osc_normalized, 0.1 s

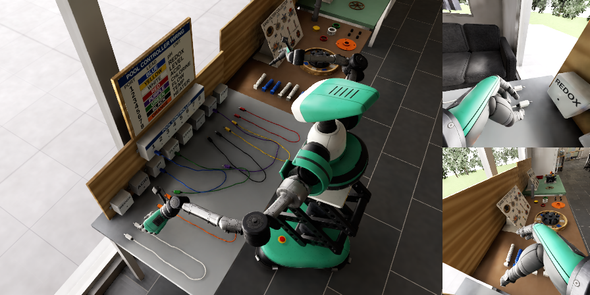R 494 -399 264, 70 1 -71, 1 -100 0, 96, tips 15 -12 123, 21 106 124, 4 106 125, -13 107 122, -28 104 102. L 586 639 53, 65 0 -76, 2 -100 1, 13, tips 15 -27 124, 16 -66 125, 6 -44 74, -10 -40 66, -21 -39 59. Base. Camera -14 975 1353, 32 -52 -79, -85 -53 0

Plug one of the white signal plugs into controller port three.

[0.000, 0.000, 0.000, 0.000, 0.000, 0.000, -1.00, 0.000, 0.000, 0.000, 0.000, 0.000, 0.000, 0.000, 0.000, 0.000, 0.000, 0.000, 0.000, 0.000, 0.000, 0.000, 0.036, 0.032, -0.052, 0.009, -0.003, -0.001, 0.74, 0.000, 0.000, 0.000, 0.000, 0.000, 0.000, 0.000, 0.000, 0.000, 0.000, 0.000, 0.000, 0.000, 0.000, 0.000, 0.000, 0.000, 0.000]
